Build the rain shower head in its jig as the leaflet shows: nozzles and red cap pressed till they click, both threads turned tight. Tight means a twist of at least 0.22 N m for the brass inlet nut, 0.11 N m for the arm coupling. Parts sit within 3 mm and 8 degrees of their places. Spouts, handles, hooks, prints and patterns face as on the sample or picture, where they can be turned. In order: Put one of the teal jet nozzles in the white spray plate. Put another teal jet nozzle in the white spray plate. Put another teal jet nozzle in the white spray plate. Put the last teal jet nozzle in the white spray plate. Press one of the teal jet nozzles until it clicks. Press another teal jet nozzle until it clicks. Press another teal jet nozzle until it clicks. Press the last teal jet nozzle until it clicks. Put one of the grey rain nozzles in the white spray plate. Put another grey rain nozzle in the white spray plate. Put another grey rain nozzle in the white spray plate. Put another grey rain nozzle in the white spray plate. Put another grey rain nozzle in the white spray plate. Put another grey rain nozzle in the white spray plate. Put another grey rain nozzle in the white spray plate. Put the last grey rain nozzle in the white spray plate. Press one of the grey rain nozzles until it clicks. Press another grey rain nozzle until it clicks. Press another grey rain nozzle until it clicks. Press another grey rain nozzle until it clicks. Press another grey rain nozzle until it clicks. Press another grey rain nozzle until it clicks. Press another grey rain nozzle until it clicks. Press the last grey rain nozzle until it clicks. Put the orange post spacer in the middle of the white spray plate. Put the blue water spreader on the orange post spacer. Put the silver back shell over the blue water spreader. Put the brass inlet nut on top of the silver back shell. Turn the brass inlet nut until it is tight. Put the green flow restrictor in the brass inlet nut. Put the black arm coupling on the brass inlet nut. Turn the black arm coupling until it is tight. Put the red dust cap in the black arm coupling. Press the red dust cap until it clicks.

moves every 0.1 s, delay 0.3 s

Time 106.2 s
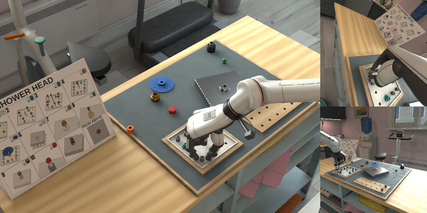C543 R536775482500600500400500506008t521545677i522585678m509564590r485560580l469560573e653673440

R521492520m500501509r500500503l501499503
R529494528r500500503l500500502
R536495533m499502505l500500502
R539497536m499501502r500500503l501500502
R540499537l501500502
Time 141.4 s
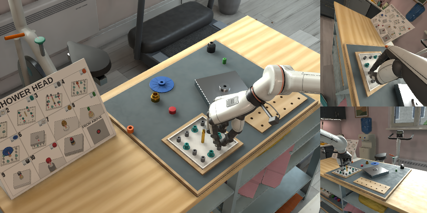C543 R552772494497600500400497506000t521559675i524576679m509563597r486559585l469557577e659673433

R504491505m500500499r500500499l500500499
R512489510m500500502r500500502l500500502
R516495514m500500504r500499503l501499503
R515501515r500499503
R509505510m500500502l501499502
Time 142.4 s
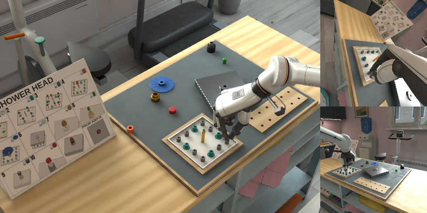C543 R558771501500600500400500506000t521557675i525575679m509563596r486559585l470557577e657673432

R509520499
R507520499
Rt501503499i501493498m500500501
Rt501509497i502487496m500500499r500500499
R506518499m500500496r500501496l500501497
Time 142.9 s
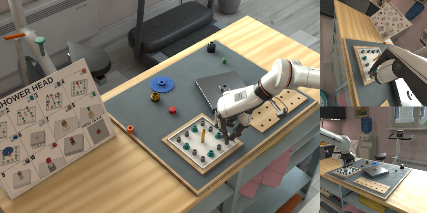C543 R559772501497600500400497506000t521558675i524577679m509563596r486559586l470557578e658673431

R502507500t501500500i500496499
R497496500t500499500i500496499r500501497
R497491501m500500501r500500501l501500500
R499488501m500500502l501500502
R500492500m500500503r500499502l501499502
Rr500500502
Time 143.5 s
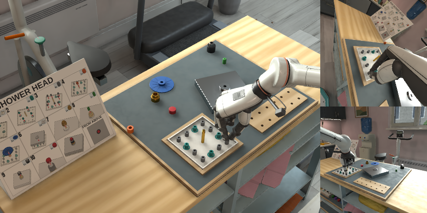C543 R558771501499600500400499506000t521557675i524575679m509563593r486560582l469558575e657674432

Rl501500501
Rm500500501r500500501
R499497500
R493486501500502500500t501498500i500502500m500499503r500499502l501499502
R484475503500504500500t500492500i498514502m500499506r500500503l500499502
R473475506500507500500t500489500i498515500m500500508r500500503l500499502
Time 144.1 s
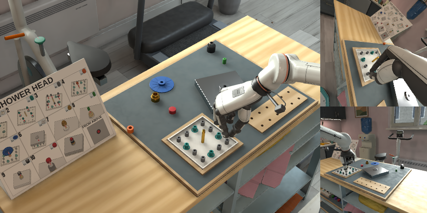C543 R558768501500600500400500506000t521556675i524574679m509563596r486559585l470557577e658673432

R463483507500510500500m500500506r500500503l500499502
R455492508501512500500t500495501r500500503l500500502
R450497509501513501500m500500501r500500503l500500502
R449500509501513501500t501500501r500500503l501500502
R448500509501513501500r500499502l501500503
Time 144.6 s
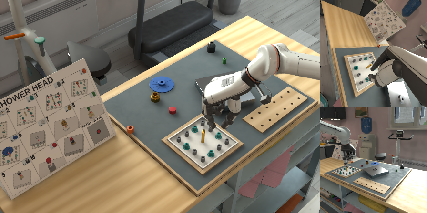C543 R546759503501600499401501516006t521546676i522585679m509562604r486558589l469556580e655673436

R448500509501514502500r500499502
R449500509501514502500t500501500l500500502
R449499509502513502500
R449499509502513502500
R449499509501514502500
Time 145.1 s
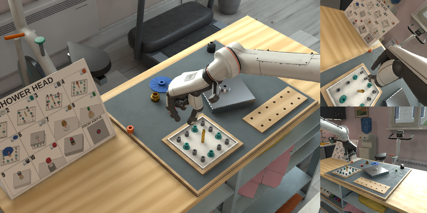C543 R518758507502600499408502540009t521545677i522588679m509562605r486558593l470556584e637673449

R450500509501513501500
R456503508502511501500
R463506507502510502500
R474511506501508502500
R483514504501505501500
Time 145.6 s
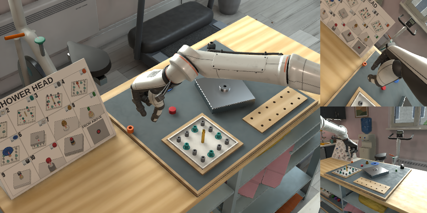C543 R490758512502600499421502561008t521546677i522588679m509562605r486557594l470556585e613681457

R493513502501502501500
R499510501
R502506501
R502504500
hold
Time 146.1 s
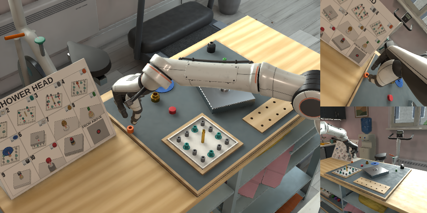C543 R476765514501600500429501571008t521546677i522588679m509562605r486557594l470556585e600688460

hold
hold
R501499500
Rt500497500i499503500
R502502500t500494500i499507500
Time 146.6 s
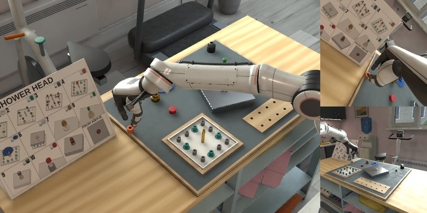C543 R476767514500600500429500570008t521546677i522588679m509562605r486557594l470556585e600688460

R503506499t500494500
R502514499
R501520499
R502519500
R501510500
R502503500
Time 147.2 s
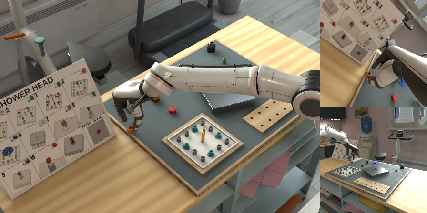C543 R477771514500600500429500570017t521540677i521595679m509562605r486557594l470556585e600688460

hold
hold
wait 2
R501499500
Rt500506500i500495500
R501500500
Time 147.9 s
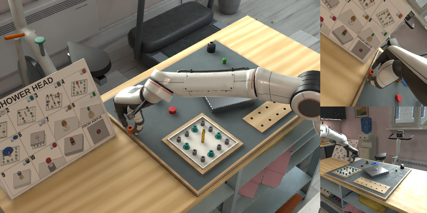C543 R477776514500600500429500570018t521539677i521595679m509562605r486557594l470556585e599689460

Rt500506500i500494500
Rt500505500i500494500
Rt500504500i501494500
Rt500504500i501494500
Rt500503499i501496499l501500499
Rt501508498i501491497m500500497r500500497l501500497
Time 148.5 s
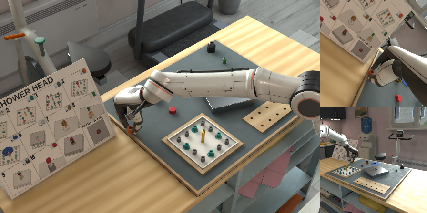C543 R477776514500600500429500570007t521547677i522588679m509562605r486557594l470556585e599689460

Rt501513496i502486495m500499495r500500496l501500496
Rt501514495i502486495r500500496
Rt501515495i502485495m500500495r500500496l501501496
Rm500500495r500500496
R501495500t501514496r500500496l501501497
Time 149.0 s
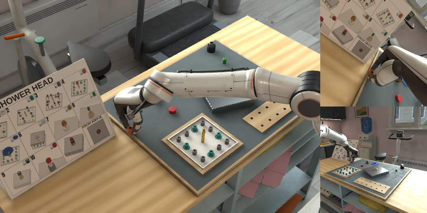C543 R477776514500600500429500570004t521547677i522585678m509562602r486557591l470556582e599689460

R501487500m500500496r499501496l500501497
R506476499500499500500m500500496r499501496l500501497
R514466497500496500500
R525461495500492500500m500500496r500501496l500501497
R536463493499488500500
